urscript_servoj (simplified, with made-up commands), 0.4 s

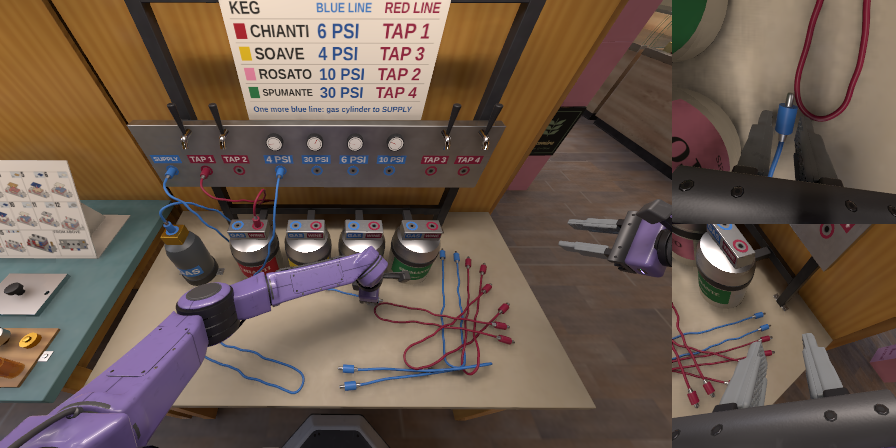R joints 107 113 84 116 91 65 -90, 460 -474 340, 69 32 -64, 71 -45 54, 38. L joints 58 3 95 72 30 85 -55, 480 -103 26, 11 -16 -98, -98 17 -14, 25. Torso joints 764. Base. Head 1 48. Camera 129 1 738, 67 1 -74, 1 -100 0
right: servoj([1.8658, 1.9797, 1.4612, 2.0176, 1.5876, 1.1332, -1.5675])
right: rq_move(152)
left: servoj([1.0058, 0.0499, 1.6601, 1.2541, 0.5320, 1.4917, -0.9584])
left: rq_move(187)
set_torso([0.764])
set_base([0.000, 0.000, 0.0000])
set_head([0.0101, 0.8380])

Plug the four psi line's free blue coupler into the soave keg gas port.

left: servoj([0.9965, 0.0450, 1.6577, 1.2388, 0.5303, 1.4745, -0.9577])
set_base([0.000, 0.000, 0.0003])
